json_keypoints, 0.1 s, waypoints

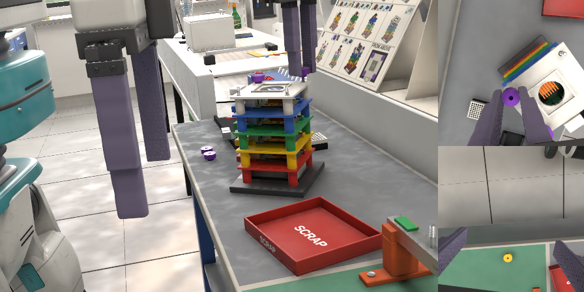R 403 -429 208, 0 0 -100, 0 100 0, 128. L 599 68 201, 0 0 -100, -79 -61 0, 24. Base. Camera 510 -901 379, -7 95 -30, 99 4 -11
{"right": {"points": [403.1, -428.9, 327.8, 403.1, -502.9, 207.8, 403.3, -354.9, 207.8]}, "left": {"points": [599.9, 68.2, 320.7, 582.2, 54.6, 200.8, 616.7, 81.3, 200.6]}, "base": [0.0, 0.0, 0.000]}

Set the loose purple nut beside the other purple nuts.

{"left": {"points": [589.5, 77.7, 340.7, 571.7, 66.8, 220.8, 606.3, 88.2, 220.6]}, "base": [0.0, -0.4, 0.000]}
